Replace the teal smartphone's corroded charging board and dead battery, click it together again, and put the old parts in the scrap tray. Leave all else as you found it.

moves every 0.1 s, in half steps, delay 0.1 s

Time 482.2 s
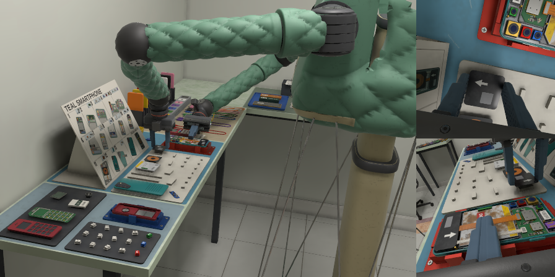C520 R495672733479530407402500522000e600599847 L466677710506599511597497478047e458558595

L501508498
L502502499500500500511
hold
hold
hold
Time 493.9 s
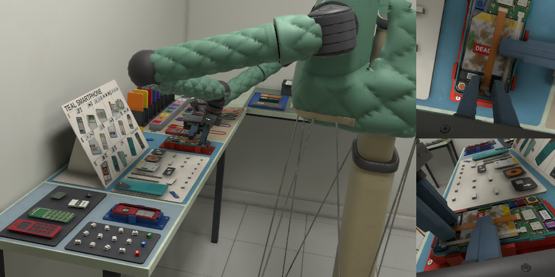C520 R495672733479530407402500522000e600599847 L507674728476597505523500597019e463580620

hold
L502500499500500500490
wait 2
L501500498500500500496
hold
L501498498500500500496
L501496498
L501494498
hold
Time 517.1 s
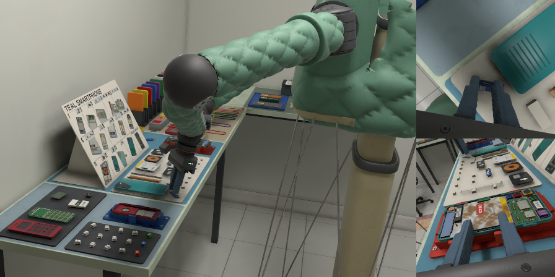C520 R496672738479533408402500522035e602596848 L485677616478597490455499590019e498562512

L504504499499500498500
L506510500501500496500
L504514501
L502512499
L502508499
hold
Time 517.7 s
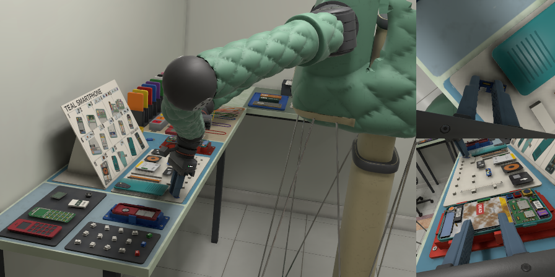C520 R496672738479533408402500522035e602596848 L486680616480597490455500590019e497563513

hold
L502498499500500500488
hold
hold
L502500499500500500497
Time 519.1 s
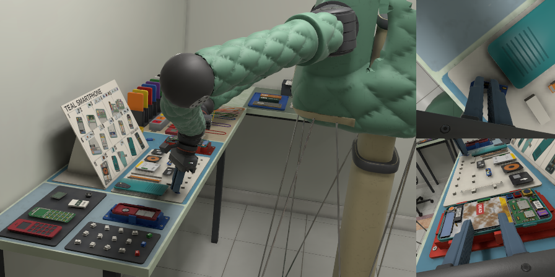C520 R496672738479533408402500522035e602596848 L487676621479597491458499591008e494562516

L520484598499518502500e431522587
L524488610501520504500e428524602
L525490614501520504500e429524608
L526492613501520504500e435526615
L526494611501520502500e440522617
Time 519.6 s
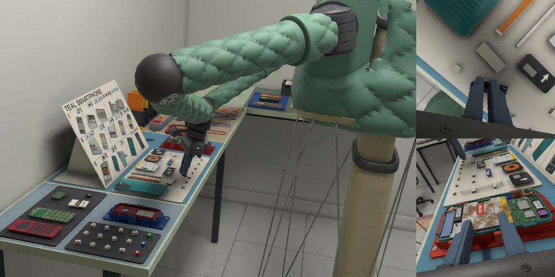C520 R496672738479533408402500522035e602596848 L492673646475597494473499596008e480567536

L526492611501520502500e447522619
L525492614501520504500e454524622
L524492612501520504500e461520617
L524492612503520503500e467516618
L525492609503520503500e474512618
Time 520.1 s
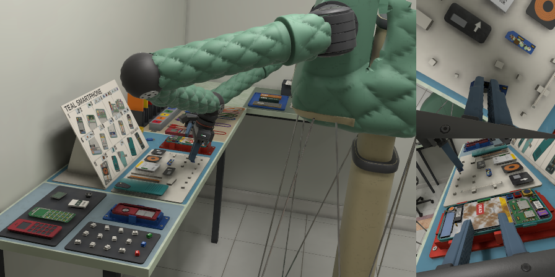C520 R496672738479533408402500522035e602596848 L498672676472596499491498600008e466573567

L524492612501520504500e479514621
L524492612501520502500e486514617
L524492612502520501500e491510613
L523492610503520503500e494506610
L525492607503520503500e500508608
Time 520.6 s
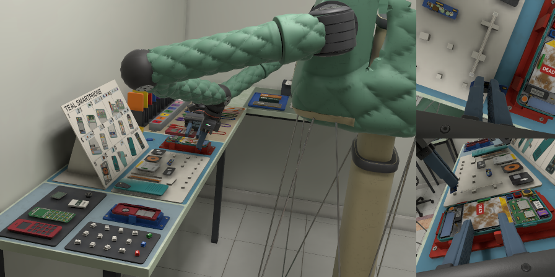C520 R496672738480533408402500522035e602596848 L504670706470595505509497600008e461576598

L522496591503516503500e503506591
L517500574502514501500e505502574
L510504549502510501500e506506548
L506506527501506502500
L503502510
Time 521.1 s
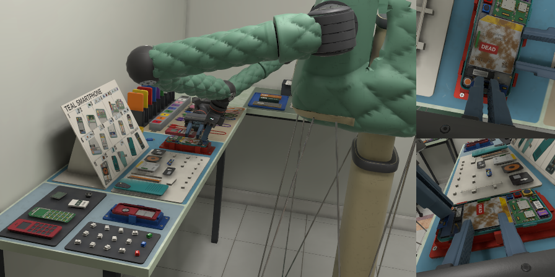C520 R496672738480532408402500522035e602596848 L508671726469595510521496598008e462577620

hold
hold
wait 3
L503500495
hold
hold
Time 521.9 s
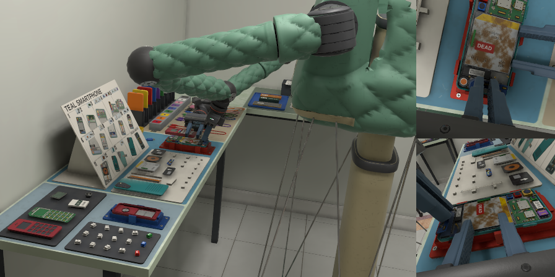C520 R496672738480533408402500522035e602596848 L508671727469594510522497598008e462578621

hold
L501502498499500498500
L499506498
L500508500
L502506499
L505502494
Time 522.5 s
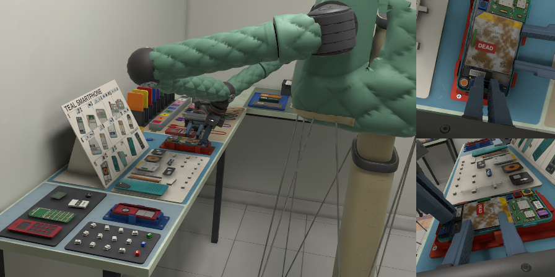C520 R496672738480533408402500522035e602596848 L508673727470595510522497598008e463579621

L504498493
L503500495496500493500
L503502497492500486500
L501502498491500484500
L501502498492500486500e499496504
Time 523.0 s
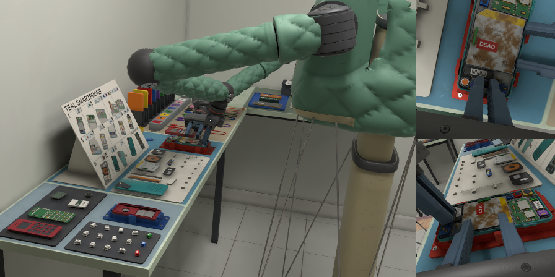C520 R496672738480533408402500522035e602596848 L509673727474596507522498598008e463579620

L501502498495500491500
L501500498497500497505
L501500498
hold
hold
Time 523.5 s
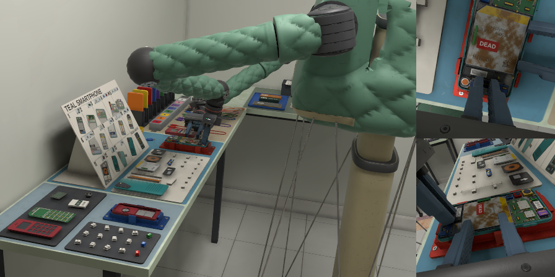C520 R496672738480533408402500522035e602596848 L509674727481598503522501598013e462578621

hold
hold
L501490498
L499484498
L489480497501502496500
L475480493500502492500
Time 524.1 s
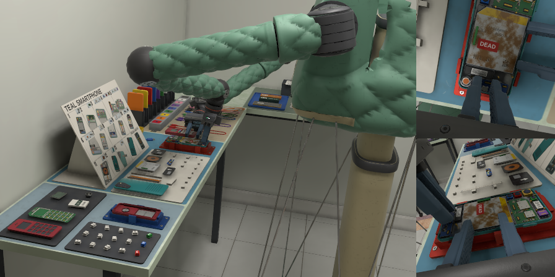C520 R496672738480533408402500522035e602596848 L508672727481598503522501598013e462577621

L457482488497500484500
L444488485496500480500e493482462
L444496487496502480500
L453500489497502484500
L469506492499500488500
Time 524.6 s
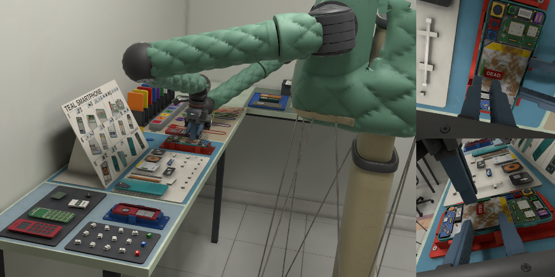C520 R496672738480533408402500522035e602596848 L496670724496600501523500597013e460573612

L481508493498500494500
hold
hold
hold
L501504498
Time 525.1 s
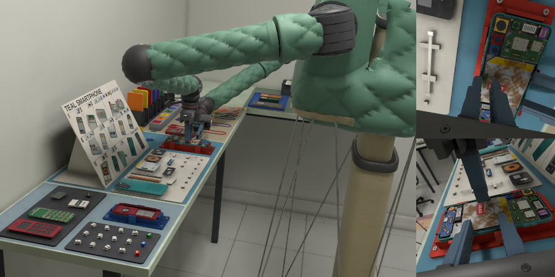C520 R496672738480533408402500522035e602596848 L493671723500600500524500597013e461574609

L501510498500498500500
L503510497
L501508498
hold
L501502498
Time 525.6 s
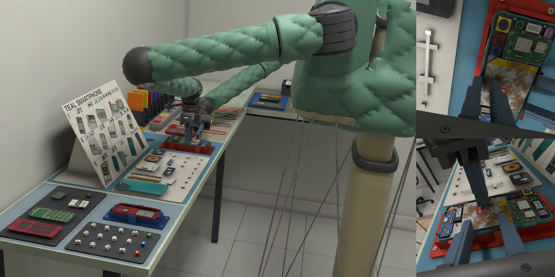C520 R496672738480533408402500522035e602596848 L493674723500600500523500597013e461576609

hold
L501500498500500500487
hold
hold
hold
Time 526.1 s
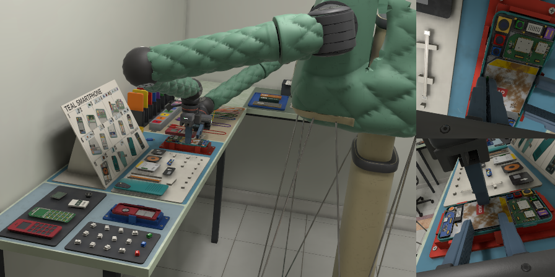C520 R496672738480533408402500522035e602596848 L493674723500600499523501597002e461576609

hold
R502504501 L501494498
R502498499 L501492498
R502492499 L501490498
R502488499 L501488498
R504484501 L501488498
R507484502 L501488498
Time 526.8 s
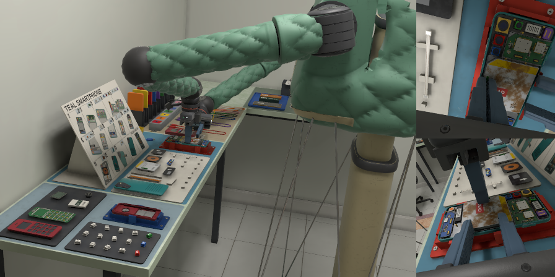C520 R496671738479534408402501522035e602595849 L493673723500600499523501597002e461575609

R510482512 L503486497
R514482521500500500465 L504486499
R512486521
R510492514
hold
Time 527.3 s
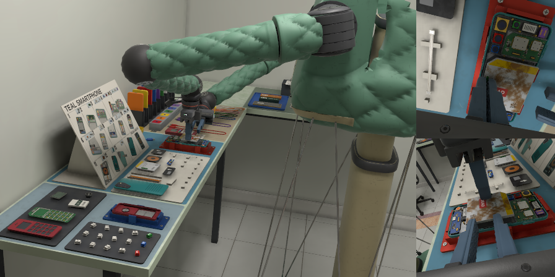C520 R498667742479534408402501522011e606591851 L493670723500600499523501597002e461574609

hold
hold
hold
hold
L501494489
L502490477e498492486
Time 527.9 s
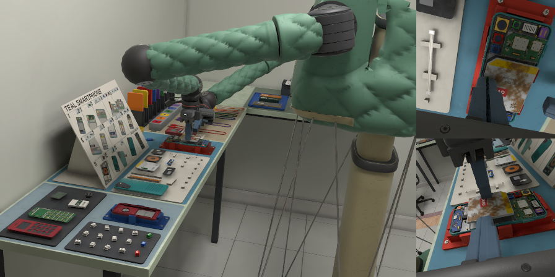C520 R499667743479534408402501522000e607590851 L493671723500600499523501597002e461574609

L503490453e498490465
L505494430e500492444
L506500407e504496420
L507502394e507494408
L508506383e512492397
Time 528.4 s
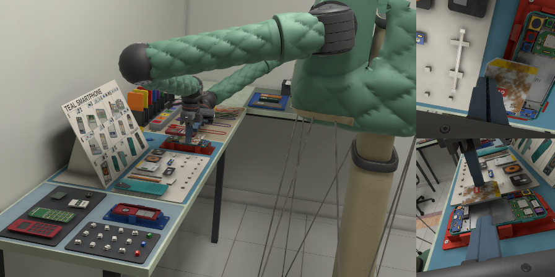C520 R499667743479534408402501522000e607590851 L493669710500600500523500597002e461571596

L508506385e517492401
L507510388e522494402
L506516398e522496412
L505522424e519502436
L505524446e514506463
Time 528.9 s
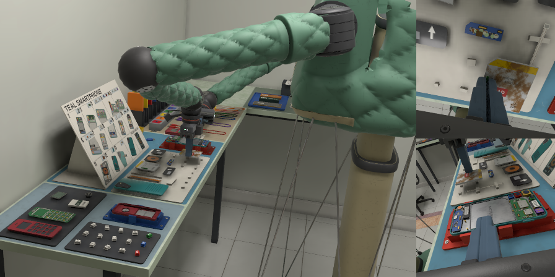C520 R499667743479534408402501522000e607591851 L495673679500600500523500597002e466569565

L502524472
L501518489
L501510498
L502502499501500502514
hold
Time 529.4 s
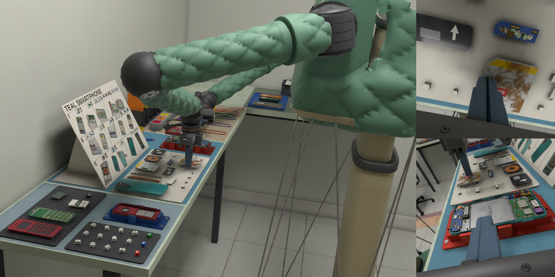C520 R499667743479534408402501522000e607591851 L495678674500600499523501597002e468571563

L503496497
hold
hold
hold
L502492499
L499486498
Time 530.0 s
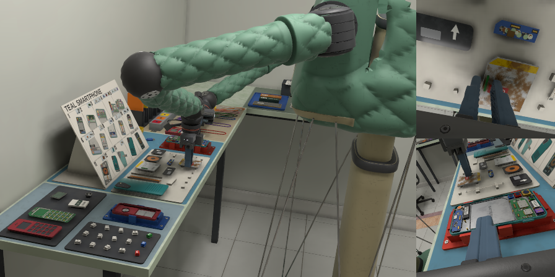C520 R499667743479534408402501522000e607591851 L495678674499600500523501597016e468571562

L486484494
L469484486500502500500
L450486479
L435488475502502499500e505474474
L416490470502504499500e505472476
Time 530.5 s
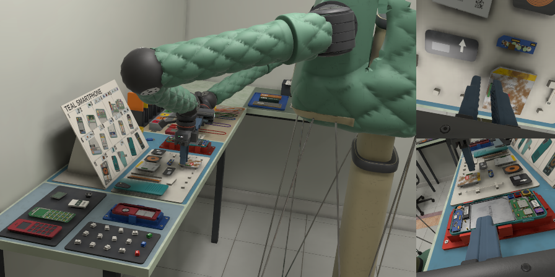C520 R499667743479534408402501522000e607591851 L489675672500600499524501597016e468568559

L407492467e504470478
L407494467500502500500
L412496469500504500500
L423498472
L441500477
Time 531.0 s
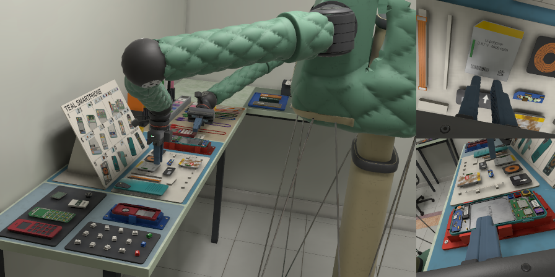C520 R499667743479534408402501522000e607591851 L466674664500600500527500596016e470561551

L465502485501502502500
L478506490
L492504494
hold
hold
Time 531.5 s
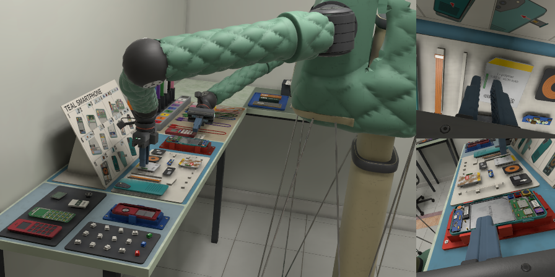C520 R499667743479534408402501522000e607591851 L456675661500600500528500596016e471561549

L504504499
L506510498e495506512
L505514496e495506512
L503510497
L502506499
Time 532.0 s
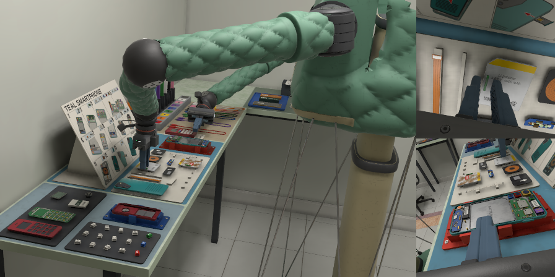C520 R499667743479534408402501522000e607590851 L457677661500600500528500596016e471561550

L502502499
hold
L503498497500500500484
hold
hold
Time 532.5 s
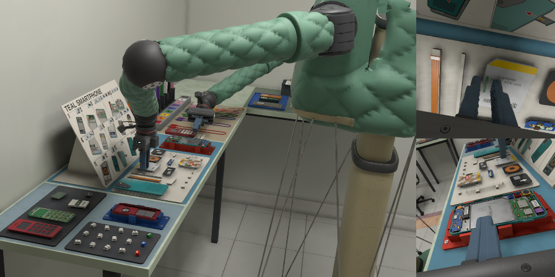C520 R499667743479534408402501522000e607590851 L457678661500600500528500596005e471562551

hold
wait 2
L502490499
L505482503
L513474517502500499500
L523474537
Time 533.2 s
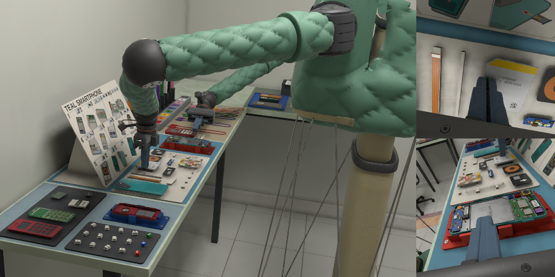C520 R499667743479534408402501522000e607590851 L457676661500600500528500596002e471561550

L536478560502498499500e477504557
L548484578
L553488591502498499500
L556490594e474524584
L559490595504498499500e477524592
